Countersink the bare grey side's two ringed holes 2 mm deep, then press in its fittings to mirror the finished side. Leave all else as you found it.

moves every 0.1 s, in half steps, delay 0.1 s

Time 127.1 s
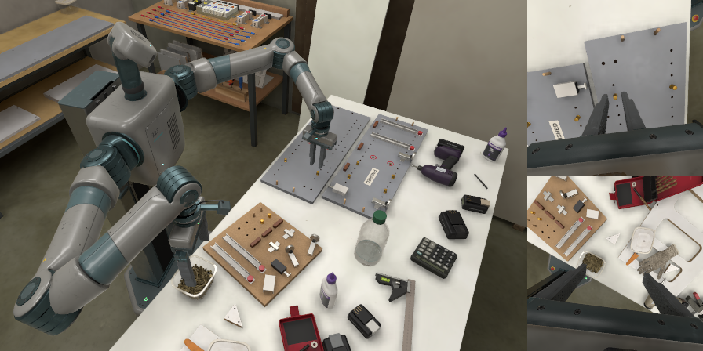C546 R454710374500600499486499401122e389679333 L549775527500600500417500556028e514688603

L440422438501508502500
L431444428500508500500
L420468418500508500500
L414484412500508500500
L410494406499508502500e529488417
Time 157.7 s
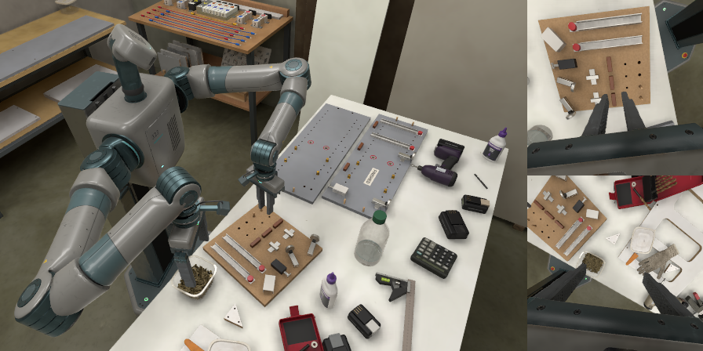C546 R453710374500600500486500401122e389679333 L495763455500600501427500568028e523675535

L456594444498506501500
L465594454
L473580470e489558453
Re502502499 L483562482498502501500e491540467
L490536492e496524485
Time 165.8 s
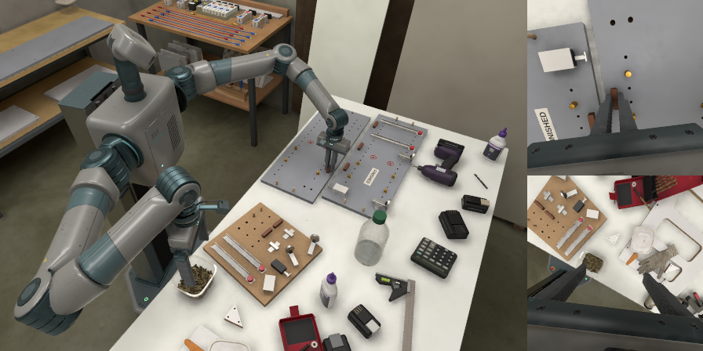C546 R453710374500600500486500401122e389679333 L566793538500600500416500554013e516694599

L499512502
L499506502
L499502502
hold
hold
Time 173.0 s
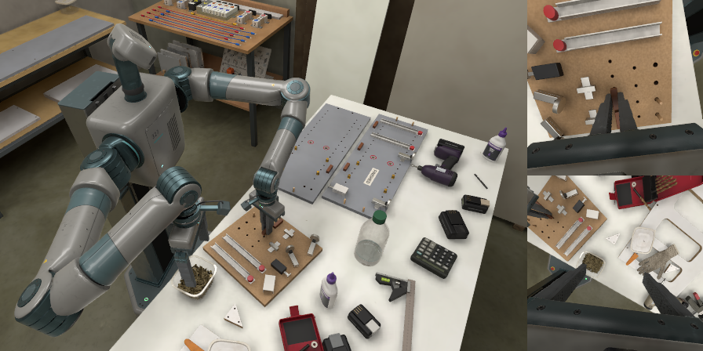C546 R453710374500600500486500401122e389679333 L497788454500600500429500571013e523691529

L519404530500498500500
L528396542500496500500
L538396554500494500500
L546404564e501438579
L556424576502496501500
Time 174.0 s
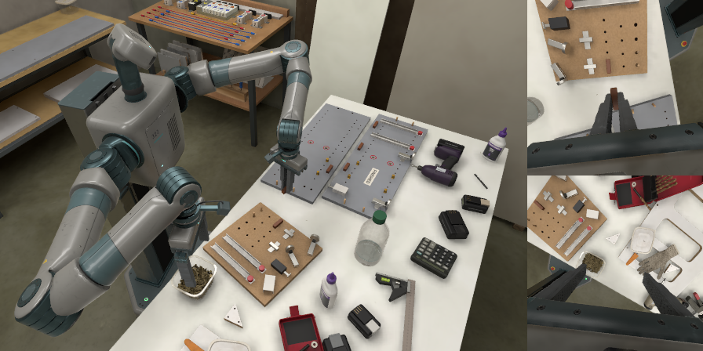C546 R454710374500600500486500401122e389679333 L518759480499600500425500567013e524671561

L582498612e483512604
L582498612501494498500e479512599
L582500612e477512591
L582500612502494499500e476514585
L584498612e474512580
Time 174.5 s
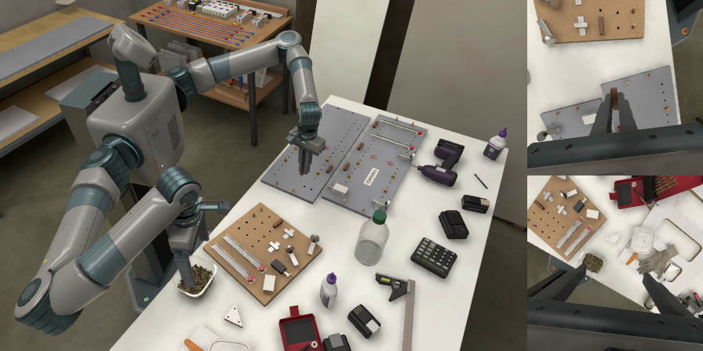C546 R453710374500600500486500401122e389679333 L535759504500600500423500564013e520673584

L584498612500494500500e474512571
L582498612e474512565
L582498612499494498500e475512559
L582498612e478516549
L582500612501494498500e482516540
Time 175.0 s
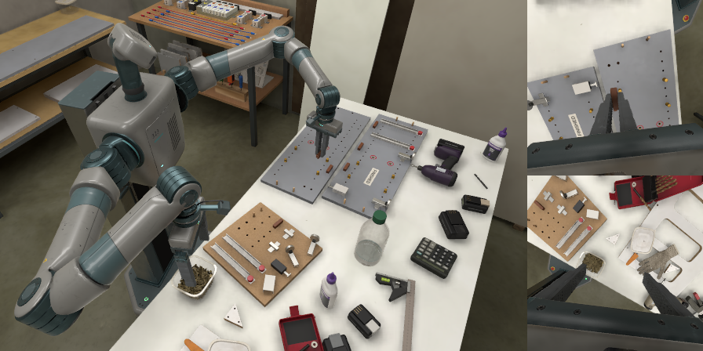C546 R454710374500600500486500401122e389679333 L553759527499600499421500561013e514676600

L582498610e482510534
L582500610502494499500
L581504608
L578512605499494498500
L571532595499494498500
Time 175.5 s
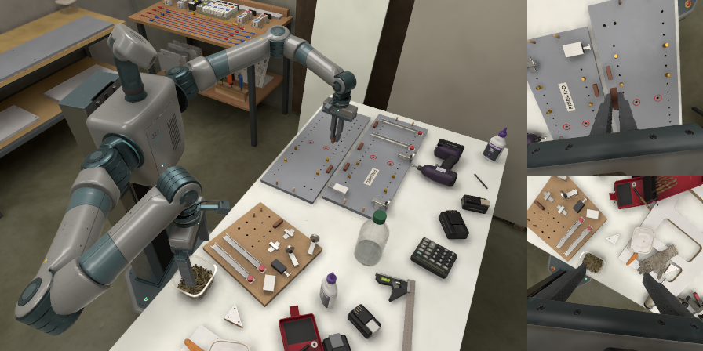C546 R454710374500600499486499401122e389679333 L571759550499600500419499558013e510679608

L562552585501494498500e507528494
L553578573
L543596561501496498500
L536604550501496498500
L529598540499496498500
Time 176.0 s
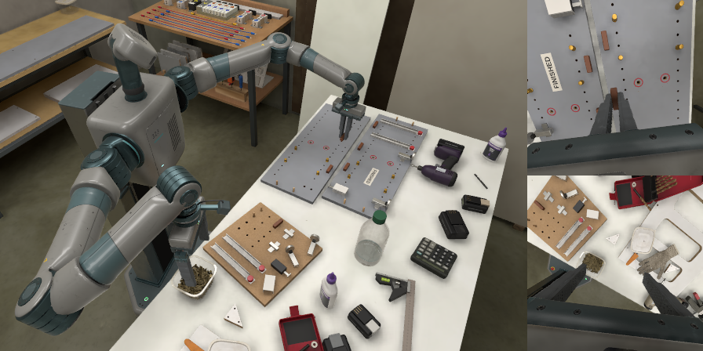C546 R454710374500600499486499401122e389679333 L585776568499600500416499555013e511688607

L520580528
L512560520499498498500
L505534511
hold
hold
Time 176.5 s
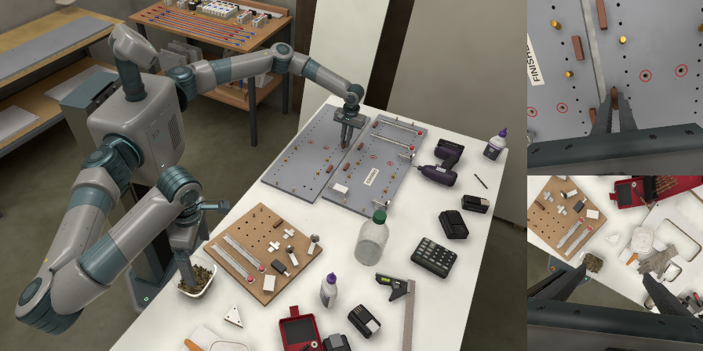C546 R454710374500600499486499401122e389679333 L588788572500600500416500554013e513695605

hold
L498498499
hold
L497498497e506496490
L497498497
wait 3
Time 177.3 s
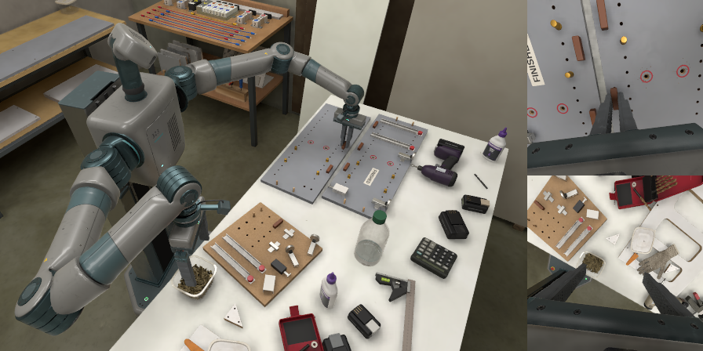C546 R454710374500600499486499401122e389679333 L588789571500600500416500554013e513695604

L498504501
L498508501
L496512501
L498510501
L498508501
L498508501
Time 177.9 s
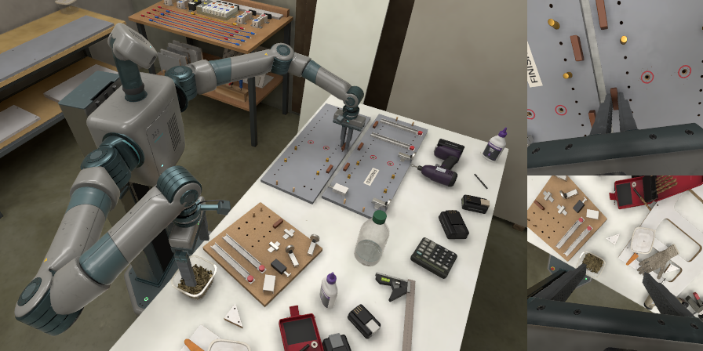C546 R454710374500600499486499401122e389679333 L588791571500600500416500554013e513696604

L498510501
L498510501
L498512501
L498512501
L498510501
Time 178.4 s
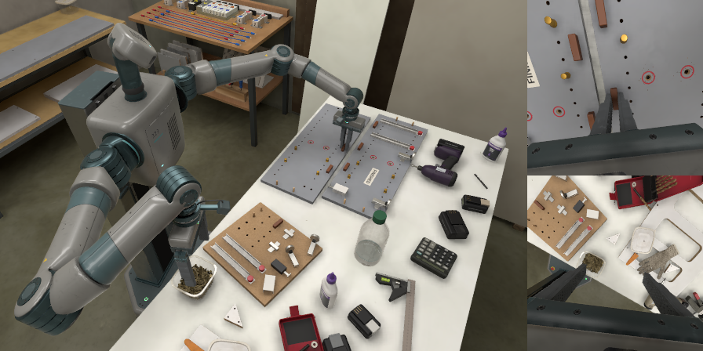C546 R453710374500600499486499401122e389679333 L588792572500600500416500554013e513697603

hold
hold
hold
L498508501
L498512501
L498520501
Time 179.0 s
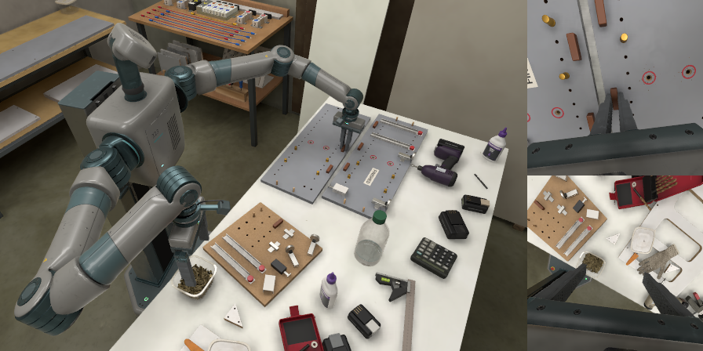C546 R453710374500600499486499401122e389679333 L588794572500600500416500554013e513698603

L496526501
L498520501
L498512501
L498506499
L498502499
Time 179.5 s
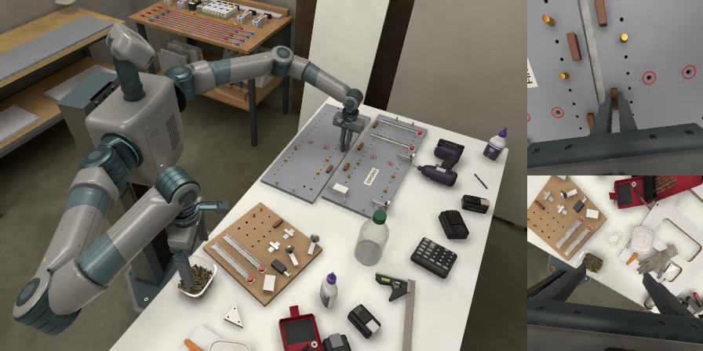C546 R453710374500600500486500401122e389679333 L588794572500600500416500554013e514698602

hold
hold
hold
L498500499500500500515
hold
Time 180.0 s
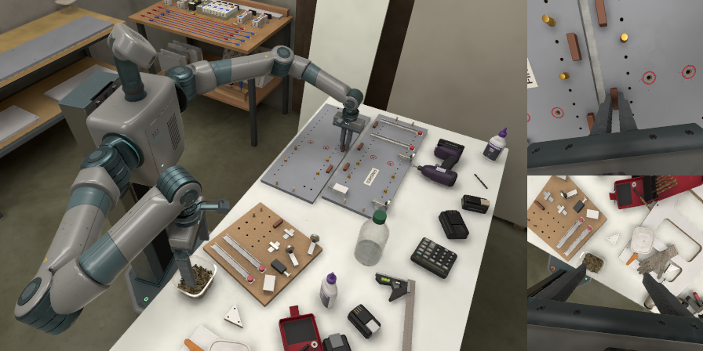C546 R454710374500600499486499401122e389679333 L588794572500600500416500554013e513698603

hold
hold
hold
hold
hold
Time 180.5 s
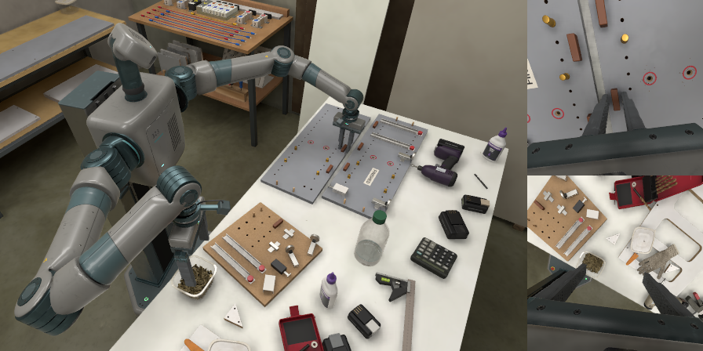C546 R454710374500600499486499401122e389679333 L588794571500600500416500554028e513698603

hold
hold
hold
L499498502
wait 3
L496494501500500500516
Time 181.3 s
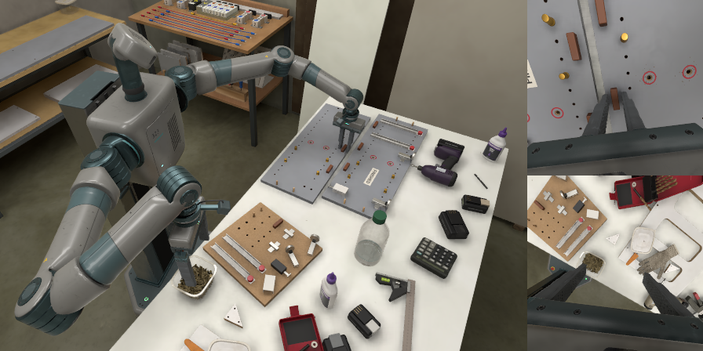C546 R454710374500600499486499401122e389679333 L588794572500600500416500554028e513698603

L496484501
L495468497500498500500
L494450493500496500500e501474502
L489428484500492500500e501460504
L484410473500488500500e497448505
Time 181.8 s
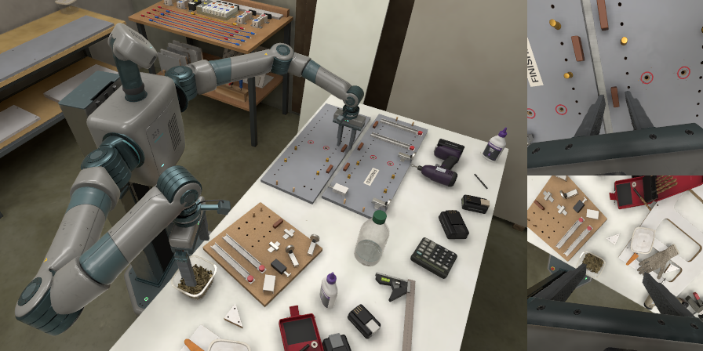C546 R454710374500600499486499401122e389679333 L587788571500600500415500552044e513696604

L477394461500482500500
L470386450500478500500
L464392437500474500500
L459404426500474500500
L451430412501472502500e507462479
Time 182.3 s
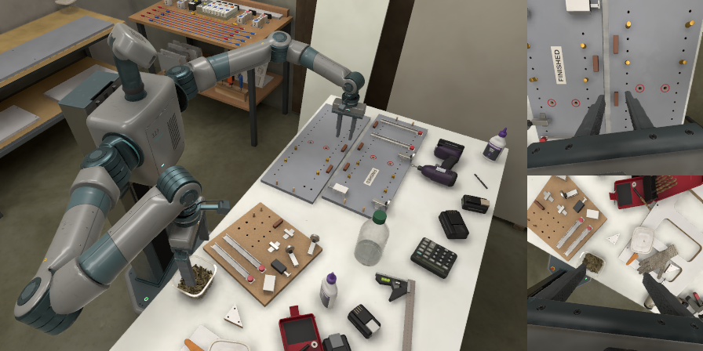C546 R453710374500600499486499401122e389679333 L581765559501600500407501537044e511682607

L444454399501472502500e512468470
L438476386501472502500e518476460
L434488379498474501500e521482455
L431496376498474501500e525484446
L431498376498472501500
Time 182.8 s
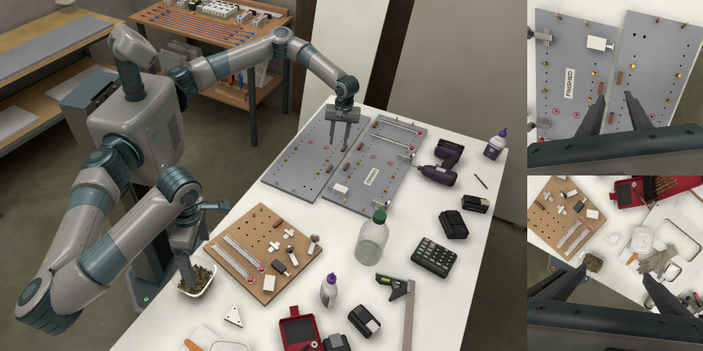C546 R454710374500600499486499401122e389679333 L570759538500600500402500520044e513677602

L431498376498472501500
L431498376501472502500
L431500376501474502500e529486415
L431498376498474501500
L431498376498472501500
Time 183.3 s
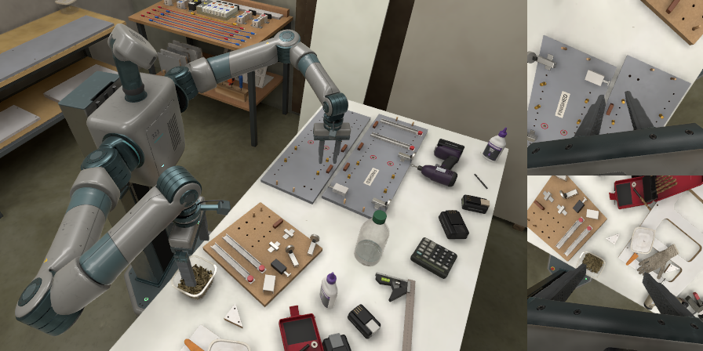C546 R454710374500600499486499401122e389679333 L556759511500600501400500500044e519674588

L431498378498472501500
L431498378498472501500e520490397
L433498377498472501500e516488390
L433498375500472500500
L433498375500474500500
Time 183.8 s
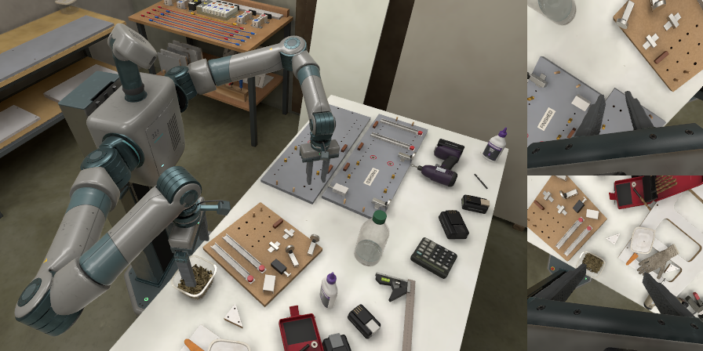C546 R454710374500600499486499401122e389679333 L542759485500600500402500479044e523671568

L431498376498474501500
L431500378498474501500e497498381
L431500378498472501500e490494378
L431498378498472501500
L431498378498472501500
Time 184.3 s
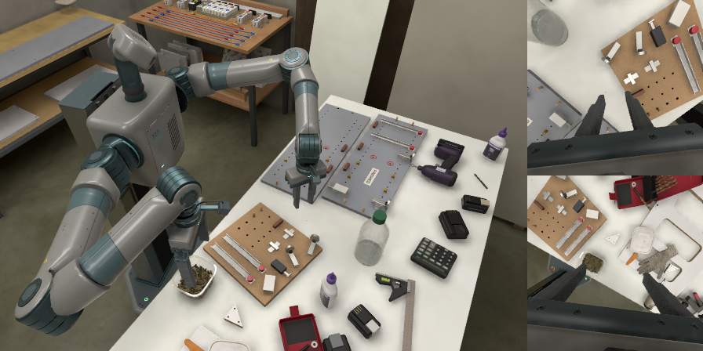C546 R454710374500600499486499401122e389679333 L528759458500600501408500460044e523670543

L431500378498474501500
L434508381500474500500e468514374
L439518388500474500500e463516379
L443540397499472498500
L449560410498472499500
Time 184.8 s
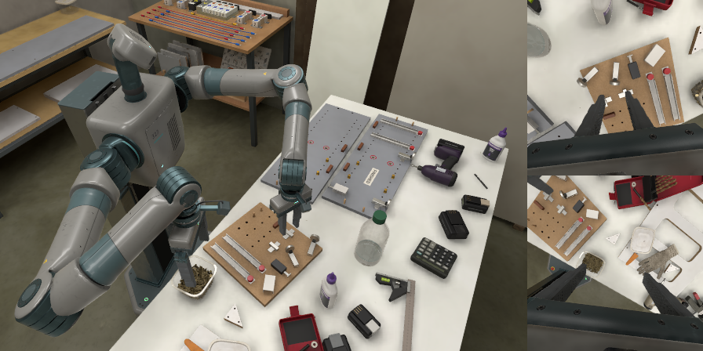C546 R453710374500600499486499401122e389679333 L514761432500600501418500443044e517671516

L458578429498476499500
L468584444498480501500
L479574462498486499500
L485558477498490499500e484538465
L491534490e490522480
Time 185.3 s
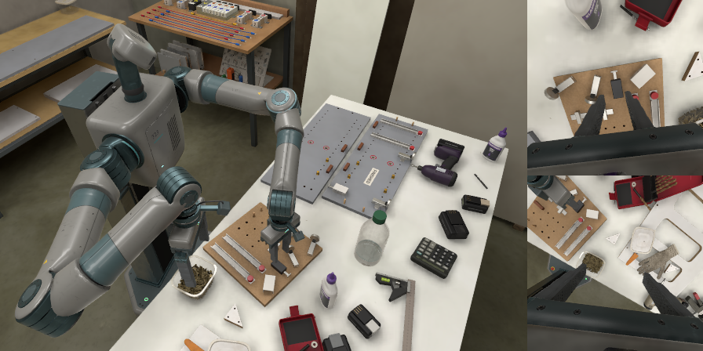C546 R454710374500600500486500401122e390679333 L507777418500600501428500431044e511682500

hold
hold
hold
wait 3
L499498504
hold
